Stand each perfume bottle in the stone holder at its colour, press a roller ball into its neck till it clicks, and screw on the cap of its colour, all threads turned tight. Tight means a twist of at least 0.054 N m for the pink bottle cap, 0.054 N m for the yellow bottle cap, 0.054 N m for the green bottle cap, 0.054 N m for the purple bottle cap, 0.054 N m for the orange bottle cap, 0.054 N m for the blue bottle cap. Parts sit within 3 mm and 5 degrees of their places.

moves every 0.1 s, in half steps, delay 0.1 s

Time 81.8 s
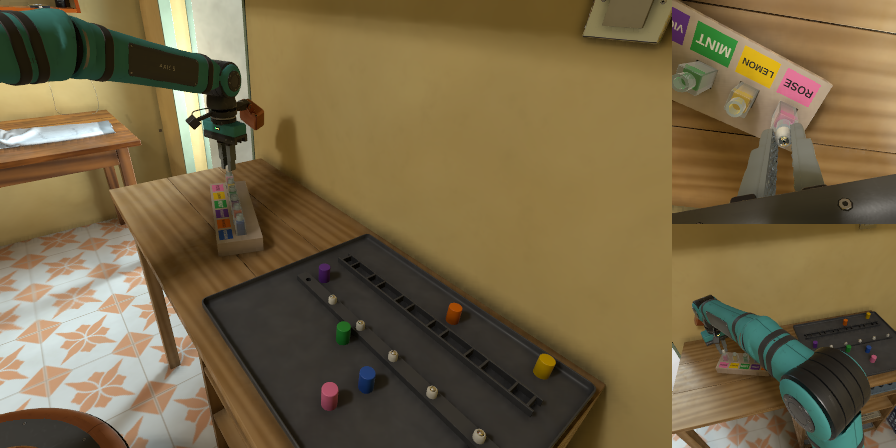C531 R430602493500600500415500553014

R500504497500500500507
hold
hold
R499498498
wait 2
R500484497
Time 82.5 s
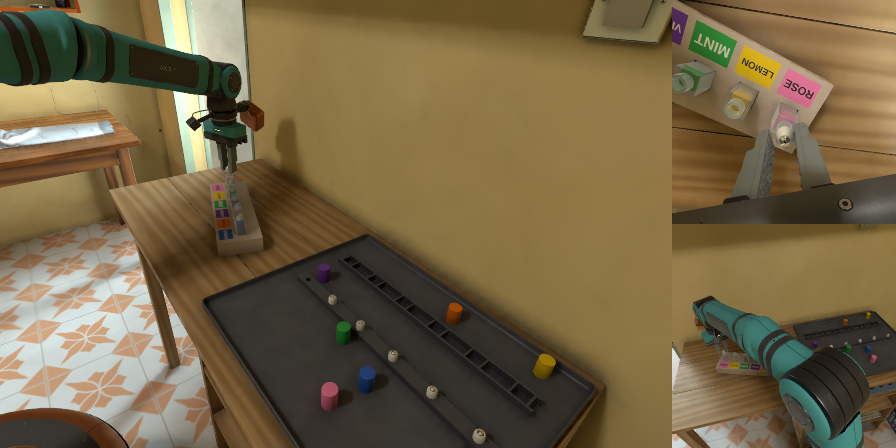C531 R430603493500600500415500553021

R499472496
R499468496
R499474496
hold
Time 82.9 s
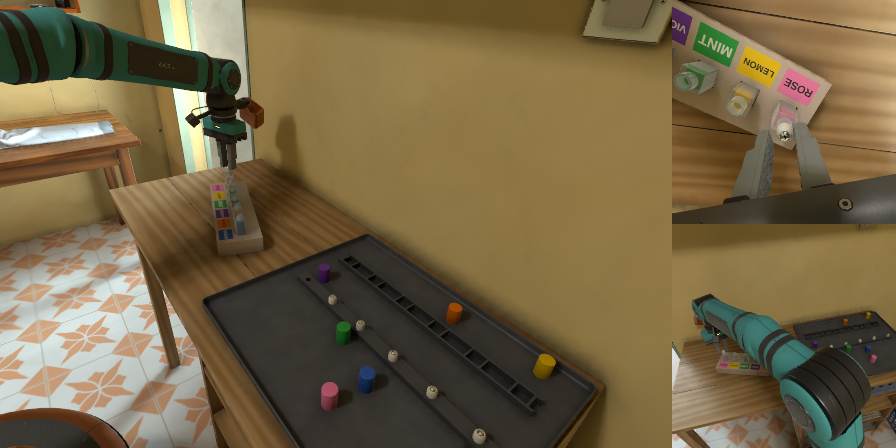C531 R430600493500600500415500553021

hold
hold
R499496498500500500479
hold
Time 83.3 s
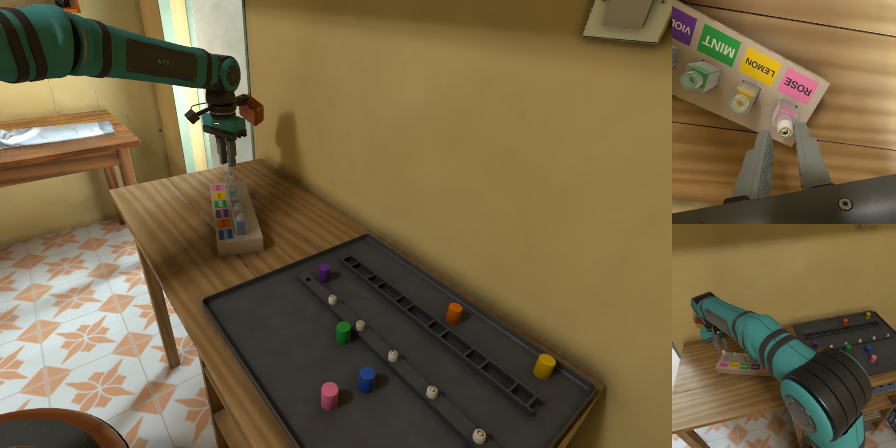C531 R430598493500600500415500553021

hold
R500498497
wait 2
R500508497
R500520497
